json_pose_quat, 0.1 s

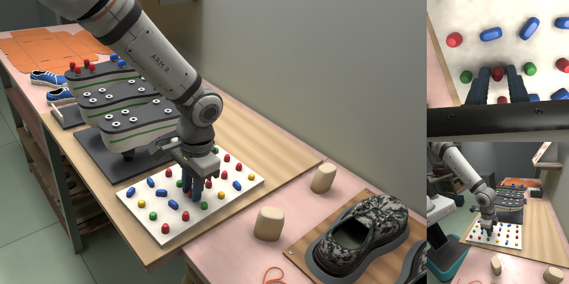R 609 95 40, 0 0 -100, -28 96 0, 24. Camera 407 -384 558, 36 72 -59, 92 -39 9
{"arm": {"position": [0.609, 0.095, 0.040], "rotation": [0.002, 0.144, -0.990, 0.000], "gripper": 0.024}}

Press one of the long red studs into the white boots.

{"arm": {"gripper": 0.000}}
